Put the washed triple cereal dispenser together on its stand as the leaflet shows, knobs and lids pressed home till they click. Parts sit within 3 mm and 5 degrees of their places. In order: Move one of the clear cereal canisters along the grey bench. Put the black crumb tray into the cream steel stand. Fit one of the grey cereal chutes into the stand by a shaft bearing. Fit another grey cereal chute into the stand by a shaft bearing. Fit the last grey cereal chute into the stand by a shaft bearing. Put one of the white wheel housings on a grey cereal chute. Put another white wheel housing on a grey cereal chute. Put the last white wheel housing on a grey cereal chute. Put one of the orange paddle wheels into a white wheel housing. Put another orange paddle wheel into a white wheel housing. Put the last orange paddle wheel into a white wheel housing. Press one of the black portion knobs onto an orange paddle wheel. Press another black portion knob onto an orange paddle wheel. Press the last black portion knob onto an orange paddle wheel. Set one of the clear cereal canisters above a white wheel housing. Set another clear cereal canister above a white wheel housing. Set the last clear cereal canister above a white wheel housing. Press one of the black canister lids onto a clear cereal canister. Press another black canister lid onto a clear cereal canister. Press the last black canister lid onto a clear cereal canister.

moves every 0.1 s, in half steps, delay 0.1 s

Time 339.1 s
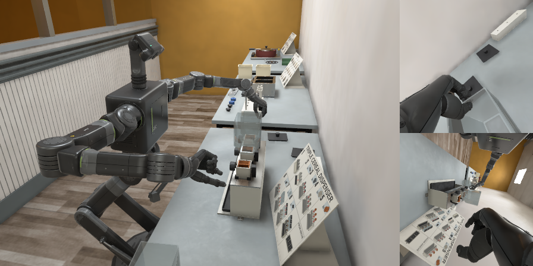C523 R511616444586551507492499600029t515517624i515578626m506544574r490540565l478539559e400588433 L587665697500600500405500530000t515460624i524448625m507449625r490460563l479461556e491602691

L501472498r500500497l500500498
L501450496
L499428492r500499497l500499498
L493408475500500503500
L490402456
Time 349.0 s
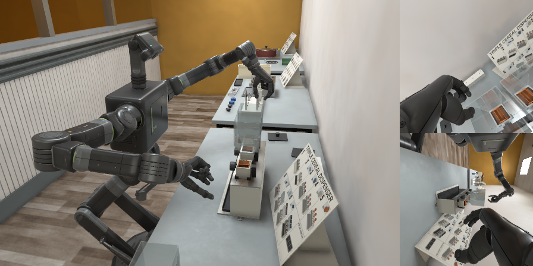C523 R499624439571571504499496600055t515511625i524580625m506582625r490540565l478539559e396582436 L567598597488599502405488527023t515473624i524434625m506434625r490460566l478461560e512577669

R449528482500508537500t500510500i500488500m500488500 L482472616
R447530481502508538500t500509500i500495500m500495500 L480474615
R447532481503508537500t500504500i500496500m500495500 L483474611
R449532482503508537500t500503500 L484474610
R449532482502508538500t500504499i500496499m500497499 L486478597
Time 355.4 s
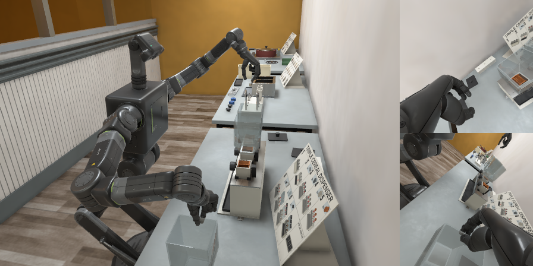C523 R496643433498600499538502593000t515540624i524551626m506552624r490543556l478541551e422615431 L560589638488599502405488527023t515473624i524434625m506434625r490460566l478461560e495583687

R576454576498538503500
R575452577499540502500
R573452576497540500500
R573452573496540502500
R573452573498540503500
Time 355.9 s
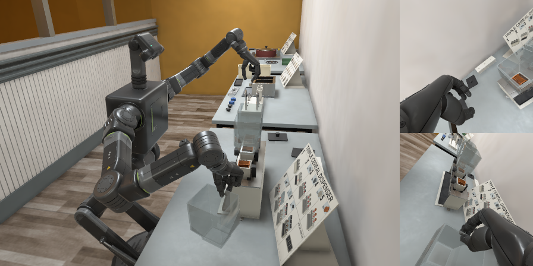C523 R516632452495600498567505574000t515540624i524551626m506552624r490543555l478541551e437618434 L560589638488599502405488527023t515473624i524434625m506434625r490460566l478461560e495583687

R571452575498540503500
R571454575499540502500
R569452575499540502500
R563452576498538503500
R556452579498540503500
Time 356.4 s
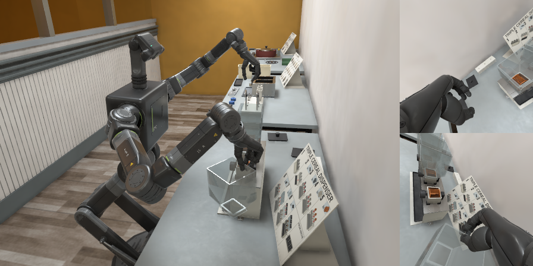C523 R534621471492600499588508547000t515540624i524551626m507552624r490543555l478541551e459616440 L561589638488599502405488527023t515473624i524434625m506434625r490460566l478461560e495583687

R552452578496540502500
R544452579496540502500e573458546
R537452582498538503500e566444546
R527452585498538503500e550426537
R519452586498538503500e541412535
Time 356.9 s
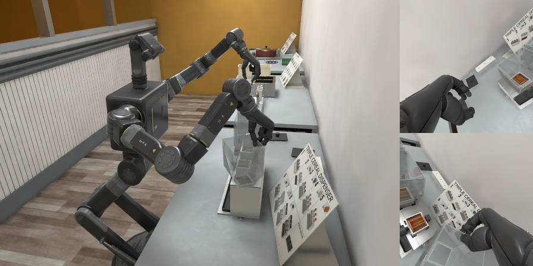C523 R547609492489599500598511514000t515540624i524551626m507552624r490543555l478541551e478606452 L561589639488599502405488527023t515473624i524434625m506434625r490460566l478461560e495583687

R513454587499540502500t509547467l500501500e536404542 Le493496502
R511460583499538502500e533404549
R507486568499532502500e523436539
R504516548500524503500e521474533
R502532524e511506513
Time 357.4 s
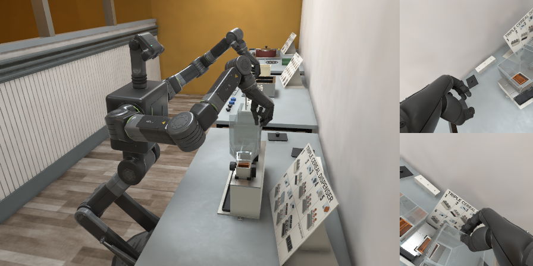C523 R551600513487599502597513482000t515540624i524551626m507552624r490543555l478542551e487585462 L561589639488599501405488527023t515473624i524434625m506434625r490460566l478461560e495582687

R500524507
R497516498
R497500498500500500500
hold
hold
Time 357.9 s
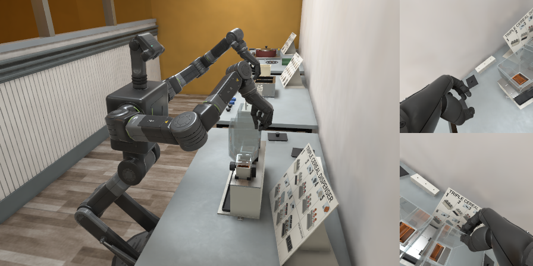C523 R552606516487599503596514476000t515540624i524551626m507552624r490543555l478542551e488586464 L561589638488599502405488527023t515473624i524434625m506434625r490460566l478461560e495582687

hold
hold
hold
hold
hold
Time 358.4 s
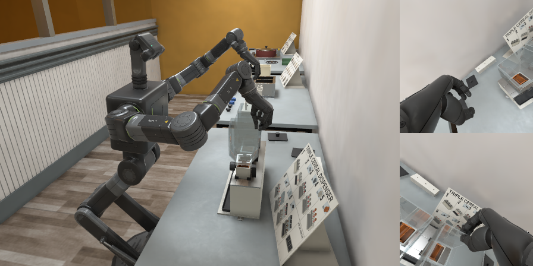C523 R552606516487599503596514476000t515540624i524551626m507552624r490543555l478542551e488586464 L561589639488599501405488527023t515473624i524434625m506434625r490460566l478461560e495582687

R494496498
R492496497
hold
hold
hold
R500500503502502501500
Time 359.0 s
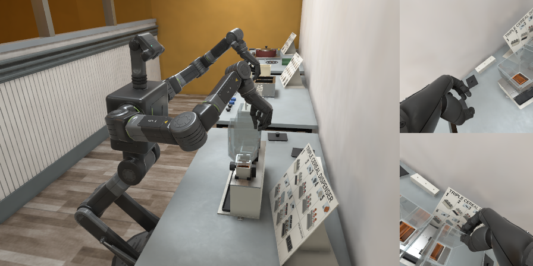C523 R552606516487599503596514476000t515540624i524551626m507552624r490543555l478542551e488586463 L561589639488599501405488527023t515473624i524434625m506434625r490460566l478461560e495582687

R502502507502506501500
R504508511502510504500
R505512514502512504500
R503516510
R501516506502504501500
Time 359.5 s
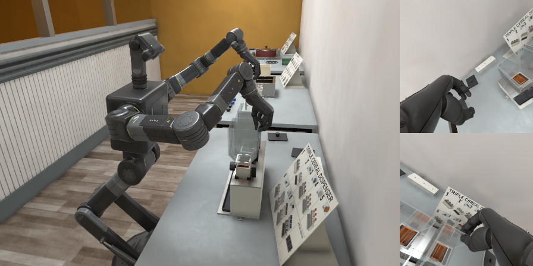C523 R553609519485599505594516470000t515540624i524551626m507552624r490543555l478542551e490587466 L561589639488599501405488527023t515473624i524434625m506434625r490460566l478461560e495582687

hold
hold
R496496499500500500500t510547467
hold
hold
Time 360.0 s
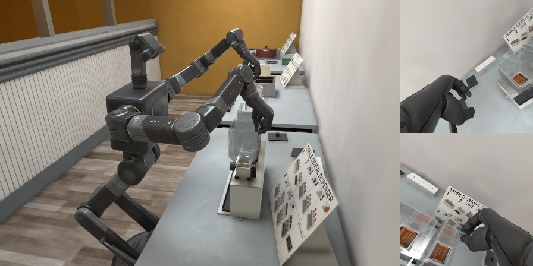C523 R553611519485599506594516469000t515540624i524551626m507552624r490543555l478542551e490588466 L561589639488599501405488527023t515473624i524434625m506434625r490460566l478461560e495582687

hold
R500498497
hold
R498500499
R498500499501500498500
R497504498
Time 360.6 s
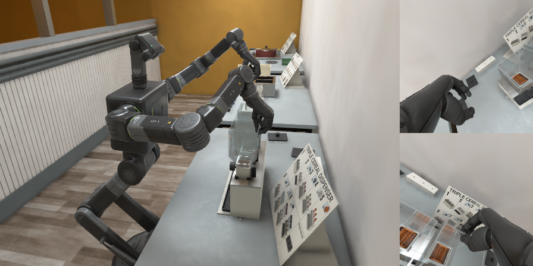C523 R553611519485599506594516469000t516540624i524551626m507552624r490543555l478542551e491588466 L561589639488599501405488527023t515473624i524434625m506434625r490460566l478461560e495582687

R497508498
R496512499
R496514499
R497508498
hold
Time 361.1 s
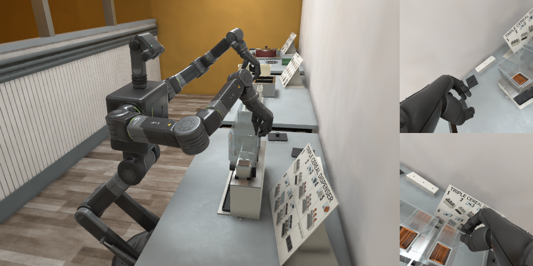C523 R553615519486599506594515469000t516540624i524551626m507552624r490543555l478542551e490590465 L561589639488599501405488527023t515473624i524434625m506434625r490460566l478461560e495582687

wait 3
R497498500t505527487i496487494m499489494
Rt499500500i500499500m500499500
Rt500499500i500501500m499501500
R497498498t500499500i500502500m499502500
Rt500500499i500502500m500502500
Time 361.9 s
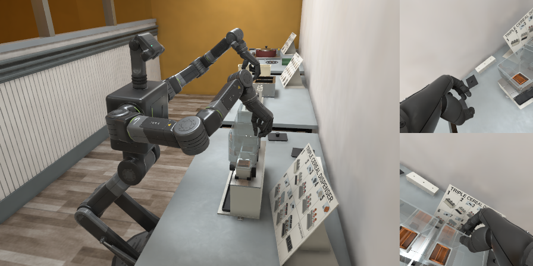C523 R553615519486599506594515469001t515537625i525552626m507554625r490543555l478542551e490590465 L561589639488599501405488527023t515473624i524434625m506434625r490460566l478461560e495582687

Rt500499499i500503500m500503500
Rt500493499i499509499m500509500r500498504l501498503
Rt500490499i500512499m500512500l500499503
Rt500492501i499510500m500508501r500498507l500499503
Rt500496501r500500504l501497503
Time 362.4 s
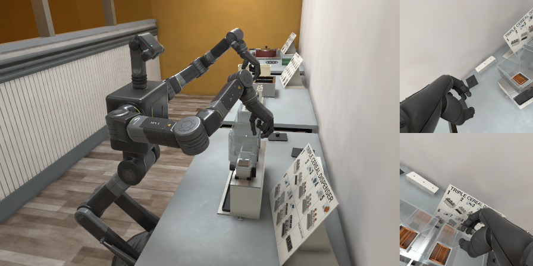C523 R553615519486599506594515469021t515528624i524564625m507565625r490541560l478541554e490591465 L561589639488599501405488527023t515473624i524434625m506434625r490460566l478461560e495582687

Rr500500504l501498504
Rr500500502
Rt500501500r500500502
Rr500500502l500500502
hold
Rr500499501
hold
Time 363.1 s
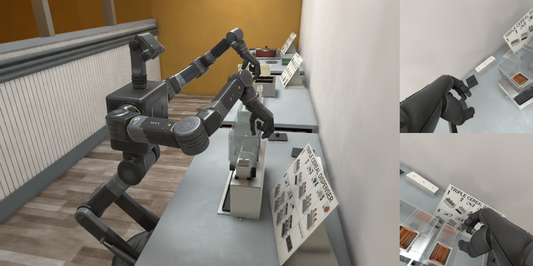C523 R553615519486599506594515469023t515528625i524566626m507566626r490541566l478539559e490591465 L561589639488599501405488527023t515473624i524434625m506434625r490460566l478461560e495582687

R497496498t500498500i500502500m500502500
R498482499t500493500i500507500m500507500
R497464498
R493438485t500495500e494458501
R489424467498500499500e481442489
R483440433498502496500e463456463
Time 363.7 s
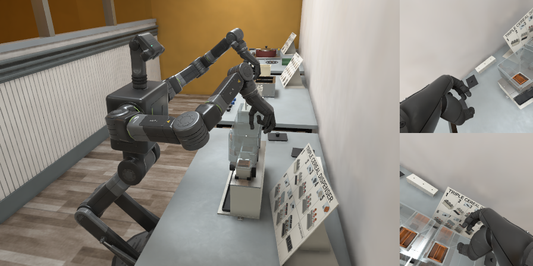C523 R553606517486599506594515469036t515521625i524572626m507572626r490540566l478539559e490587466 L561589639488599501405488527023t515473624i524434625m506434625r490460566l478461560e495582687

R477472403e450484443
R474496384500502497500
R475498385498502496500
R475502385498502496500
R475502389498502496500
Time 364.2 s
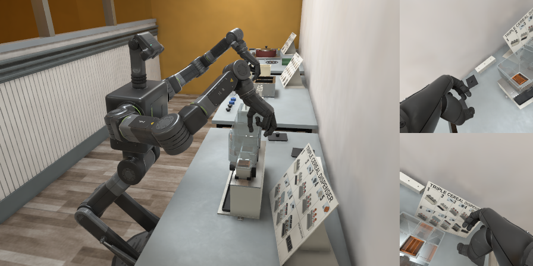C523 R548601490490599505594511467037t515521625i524573626m507573626r490540566l478539559e474584449 L561589638488599502405488527023t515473624i524434625m506434625r490460566l478461560e494582687

R475510389498502496500
R473520388498502496500
R473532391498504496500e432524457
R476544398498504496500
R477554406498502496500
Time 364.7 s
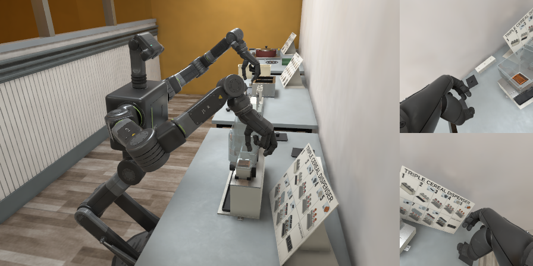C523 R543607465492600504593508465037t515521625i524573626m507573626r490540566l478539559e461589439 L561589638488599501405488527023t515473624i524434625m506434625r490460566l478461560e495582687

R479564410
R480576416497502498500
R483584423498502496500
R483588428
R484586431500502497500
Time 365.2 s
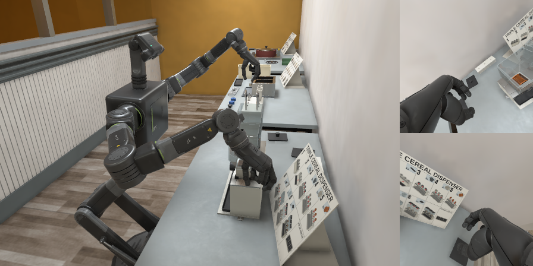C523 R538625443495600502593505464037t515521625i524573626m507573626r490540566l478539559e446597433 L561589638488599501405488527023t515473624i524434625m506434625r490460566l478461560e495582687

R483586433498502496500
R483588433
R484590431498502496500
R485588432
R484590431
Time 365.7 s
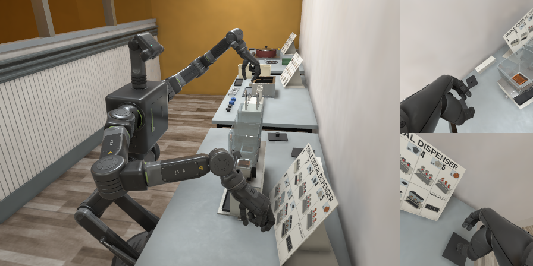C523 R535651423498600501593503462037t515521625i524573626m507573626r490540566l478539559e434605431 L560589638488599501405488527023t515473624i524434625m506434625r490460566l478461560e495582687

R483588433500502497500
R483588433498502496500
R484588434
R488590446497502498500e509520504
R491588458
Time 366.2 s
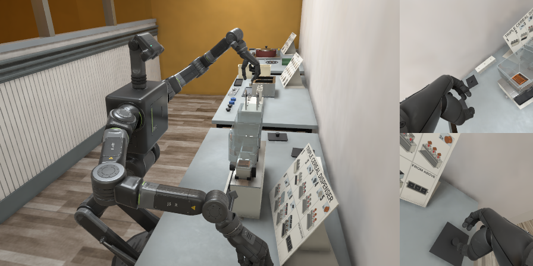C523 R531672408499600501592501462037t515521625i524573626m507573626r490540566l478539559e433610431 L560589638488599502405488527023t515473624i524434625m506434625r490460566l478461560e495582687

R495572476
R496550492
R500522500
R499506502
R499498502
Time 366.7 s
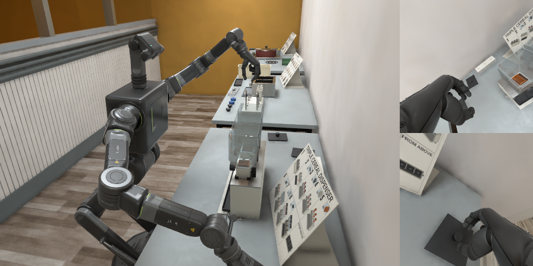C523 R531685404500600500592500461037t515521625i524573626m507573626r490540566l478539559e436614433 L561589638488599502405488527023t515473624i524434625m506434625r490460566l478461560e495582687

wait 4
R500496503
hold
hold
hold
R503508502501498498500
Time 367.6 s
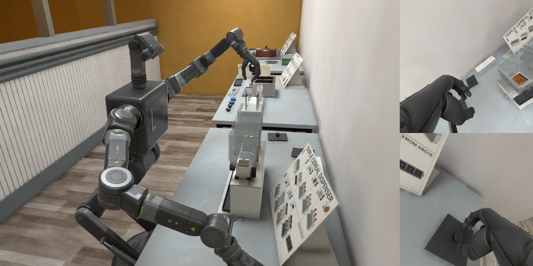C523 R531685404500600500592500461037t515521625i524573626m507573626r490540566l478539559e436614433 L560589638488599502405488527023t515473624i524434625m506434625r490460566l478461560e495582687

R504518501
R503530500
R502534501
R500534500
R499526502
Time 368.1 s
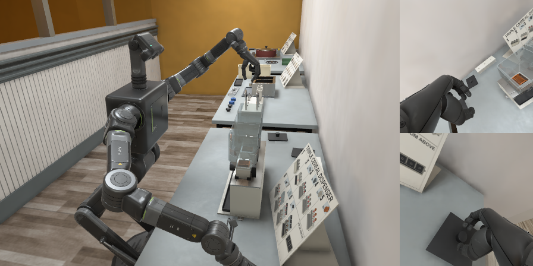C523 R531692404500600500592500462037t515521625i524573626m507573626r490540566l478539559e438617434 L561589638488599502405488527023t515473624i524434625m506434625r490460566l478461560e495582687

R498512499
hold
R499498502
hold
hold
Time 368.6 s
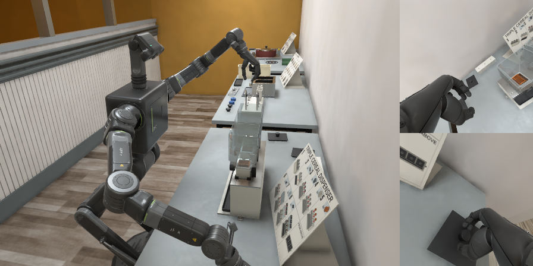C523 R532695404500600500592500462037t515521625i524573626m507573626r490540566l478539559e439619434 L560589638488599502405488527023t515473624i524434625m506434625r490460566l478461560e495582687

hold
Rt500507500i500494500m500494500
hold
Rt500507500i500494500m500494500
Rt500505500i500494500m500494500
Rt500505500i500494500m500494500
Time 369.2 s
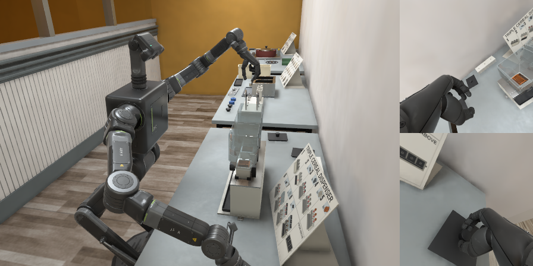C523 R532695404500600500592500462023t515528625i524566626m507566626r490540566l478539559e439619434 L560589638488599502405488527023t515473624i524434625m506434625r490460566l478461560e495582687

Rt500502500i500494500m500494500
Rt500503499i500498499m499498499
Rt500509497i499497498m499496497r500500499l501501499
Rt501515495i499495498m499495497r500500497l501501497
Rt501516495i499494498m500493497
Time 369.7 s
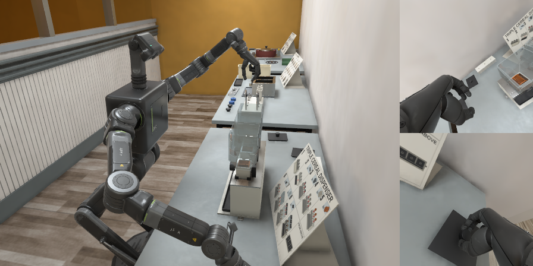C523 R532695404500600500592500462017t515531624i523562625m506563625r490540565l479539558e439619434 L560589638488599502405488527023t515473624i524434625m506434625r490460566l478461560e495582687

Rt501513496i499493498r500500497l501500497
Rr500500497
Rl500500498
Rr500500497l500500498
hold
R500496500r500501497l500501498
R500482500
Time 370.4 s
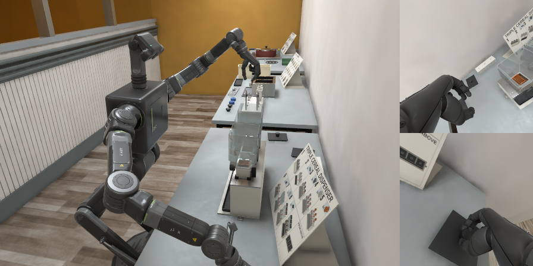C523 R532695404500600500592500462015t515532624i524562625m506563625r490540559l479540553e439619434 L560589638488599502405488527023t515473624i524434625m506434625r490460566l478461560e495582687

R499460502
R498428509r500501498l500501499
R500404520500498500500
R503392537
R506390552500498500500r499502499
